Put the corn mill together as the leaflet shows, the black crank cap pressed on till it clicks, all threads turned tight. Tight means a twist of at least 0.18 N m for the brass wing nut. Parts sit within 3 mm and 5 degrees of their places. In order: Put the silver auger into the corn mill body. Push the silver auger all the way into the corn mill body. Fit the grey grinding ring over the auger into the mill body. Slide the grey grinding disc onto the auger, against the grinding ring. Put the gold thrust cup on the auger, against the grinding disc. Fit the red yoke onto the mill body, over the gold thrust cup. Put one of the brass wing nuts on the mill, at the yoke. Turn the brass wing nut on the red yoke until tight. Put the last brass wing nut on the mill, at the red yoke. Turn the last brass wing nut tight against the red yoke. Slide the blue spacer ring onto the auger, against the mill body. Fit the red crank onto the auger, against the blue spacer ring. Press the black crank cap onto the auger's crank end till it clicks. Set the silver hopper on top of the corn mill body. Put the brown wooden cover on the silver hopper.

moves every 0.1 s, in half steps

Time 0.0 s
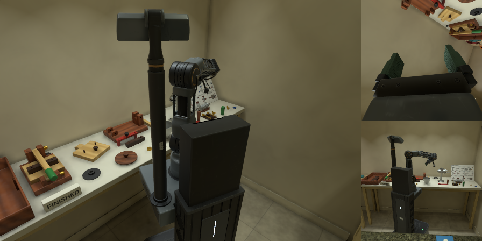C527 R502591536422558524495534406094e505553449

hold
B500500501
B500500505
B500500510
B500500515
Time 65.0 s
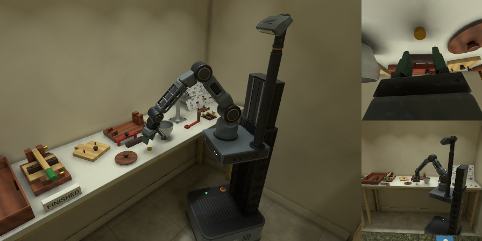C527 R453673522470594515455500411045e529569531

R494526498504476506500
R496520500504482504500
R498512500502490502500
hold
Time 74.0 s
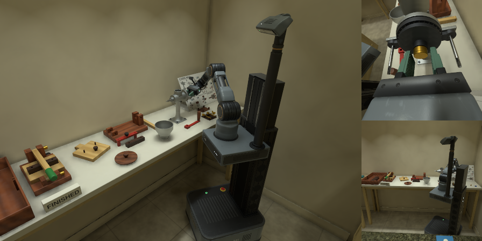C527 R515644643435535433428499569037e563584605

R519500517
R522488522502502496500
R513468515505502490500
R498446500509500485500
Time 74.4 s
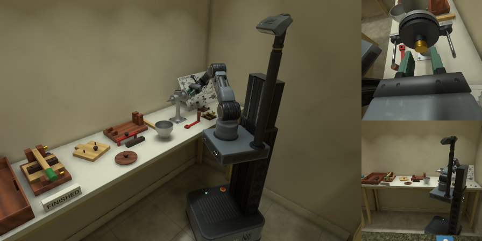C527 R519640646436539434429501570037e564584605

R481428485513500481500
R468422472515500481500
R457426459515500483500
R448438450515500485500
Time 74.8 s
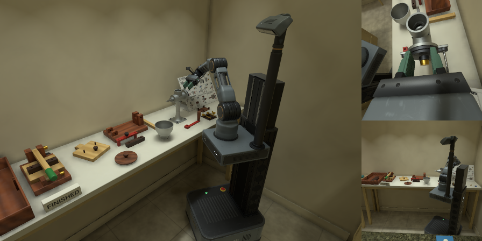C527 R512624640442554439429503570037e562572593

R440450441515500487500
R437462435515500489500
R435474433515500489500
R433486431513500491500
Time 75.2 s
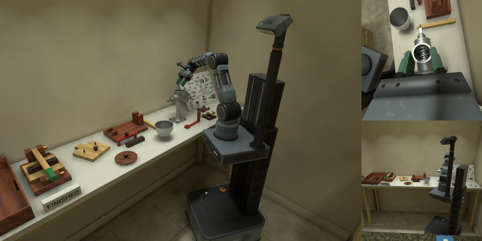C527 R498615626448566446429502571037e559564579

R431498429511498493500
R433506429511498493500
R433512429511500493500
R433518429509500493500
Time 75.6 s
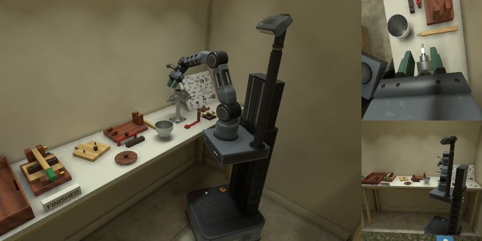C527 R483617610453574452429500570037e556560569

R433524431508500495500
R433528431506500494500
R435530431506498494500
R435536433506498496500
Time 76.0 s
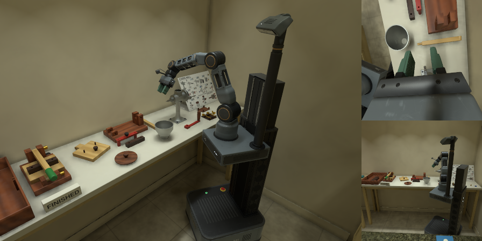C527 R468623595457579456428500570037e551560564

R437540435506500496500
R437542435506500494500
R437544435506500494500
R439546437506500496500
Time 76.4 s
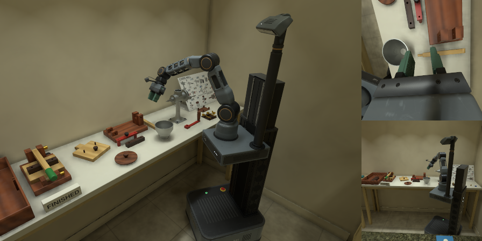C527 R453632580460582460428499569037e543563562

R439548437504500496500
R439548437504500496500
R439552437504500496500
R440554439506500494500
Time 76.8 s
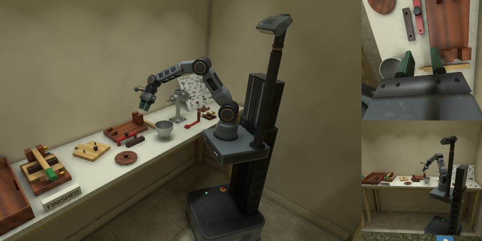C527 R440643566463585463428499569037e532569559

R442556441506500494500
R444558442504500494500
R448560442504500494500
R456558451504500494500
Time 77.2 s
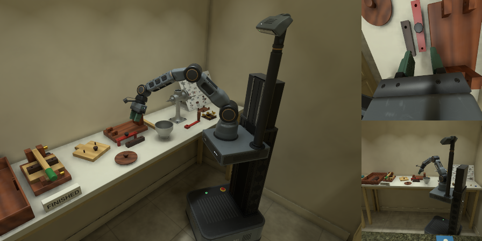C527 R427656553468588466428500569037e519578554

R469552462504502496500
R482538475504502498500
R491524485502502498500
R496514494
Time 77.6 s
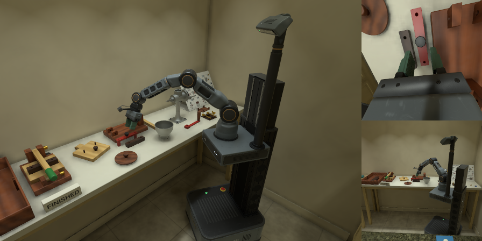C527 R422665546470590469428500570037e513585552

hold
hold
R500500500
hold
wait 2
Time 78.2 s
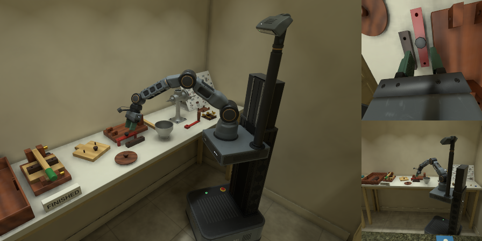C527 R422665546470590469429500570037e513585551

R500516500502500500496
R500532500
R500542500500500498500
R500544500
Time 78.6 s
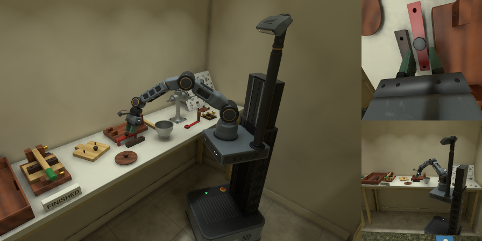C527 R422673546470591470429500570033e511588551

R500542500
R500534500
R500526500
R500518500
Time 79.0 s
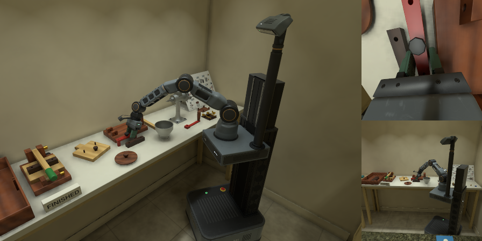C527 R422680546470591470429500570033e509592552

hold
hold
R500500500
hold
R500500500500500500466
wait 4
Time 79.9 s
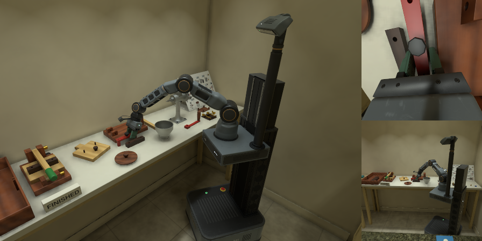C527 R422680546470591470429500570033e508592552

hold
hold
hold
R500498500
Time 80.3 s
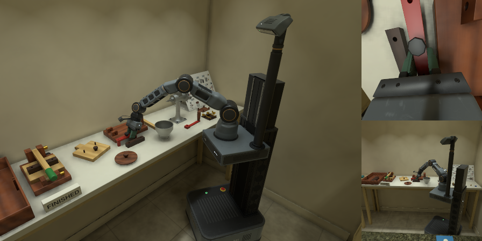C527 R422680546470591470429500570026e508592552

R504482502498500500500
R509462509494502500500
R524444526492504499500
R539432541490504499500
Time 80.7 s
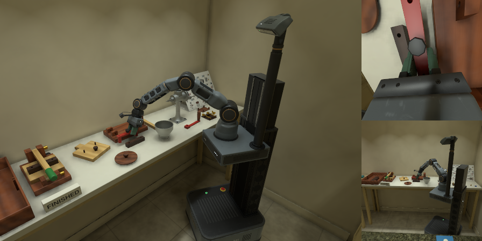C527 R424673549470590467430503571026e512587553

R550426550492504499500
R554426552494504498500
R554430550488508497500
R552432550480514498500
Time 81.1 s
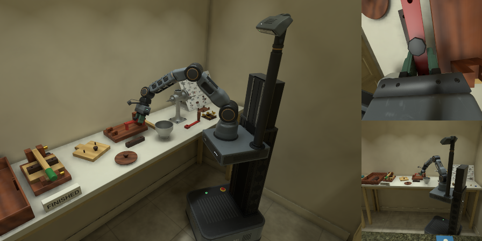C527 R436658560470587462433509574026e523575558

R553434548474520500500
R553436546472522498500
R557438548470522498500
R558438553470522500500
